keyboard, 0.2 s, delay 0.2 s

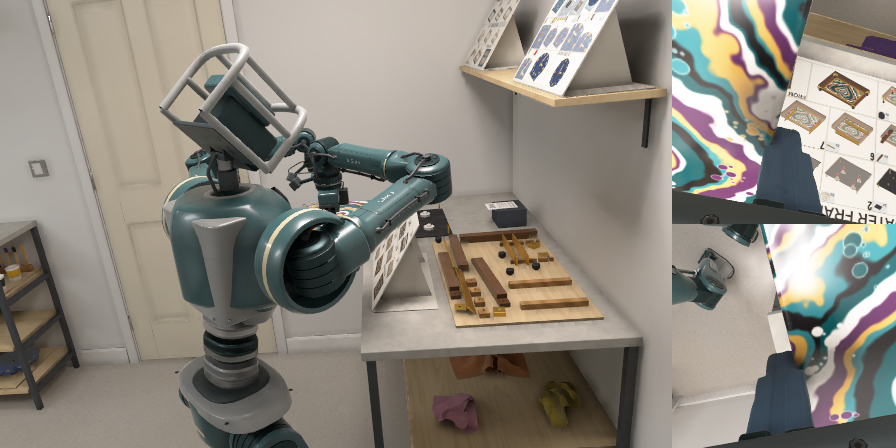R -53 454 1233, 0 100 0, 4 0 100, 0. L -44 455 1489, 35 94 -1, 4 -1 100, 0. Base. Camera 770, -3 33 94, 99 11 0

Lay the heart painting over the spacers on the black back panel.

B -3 8 0.0
